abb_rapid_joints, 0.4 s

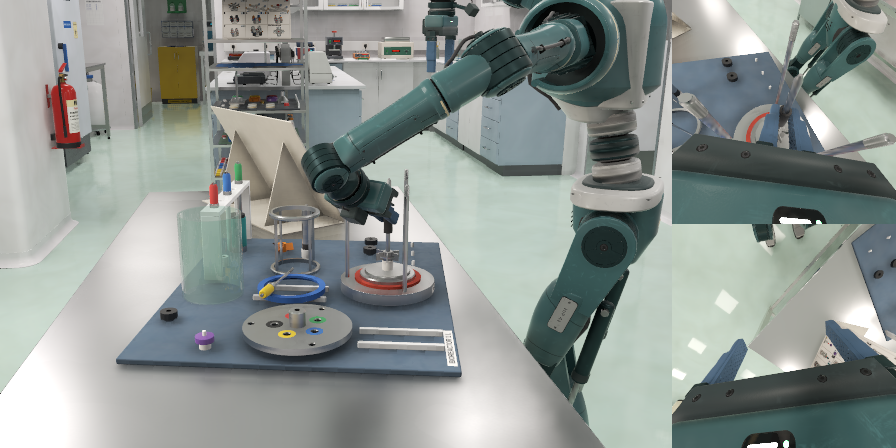R joints 118 30 -97 103 -65 92 -108, 407 -88 378, 0 0 -100, 0 100 0, 110. L joints 68 86 -104 62 -30 98 -138, 276 505 152, -13 -83 -54, -99 16 -1, 14. Torso joints 465. Base. Camera -219 1592 474, 46 -84 -27, -88 -48 0
T_ROB_R: MoveAbsJ [117.8,30.2,-96.8,103.2,-65.1,91.8,-108.0], vmax, fine, tool0;
T_ROB_R: g_MoveTo 110.0;
T_ROB_L: MoveAbsJ [68.0,86.0,-104.3,62.1,-30.3,98.0,-137.8], vmax, fine, tool0;
T_ROB_L: g_MoveTo 14.1;
Set_torso [465.5];
Set_base [0.0,0.0,0.0];

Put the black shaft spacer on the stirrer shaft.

T_ROB_R: MoveAbsJ [117.6,30.2,-96.9,103.3,-65.2,91.7,-107.9], vmax, fine, tool0;
T_ROB_L: MoveAbsJ [67.2,81.2,-111.7,56.8,-25.7,95.5,-143.7], vmax, fine, tool0;
T_ROB_L: g_MoveTo 0.0;
Set_torso [467.2];
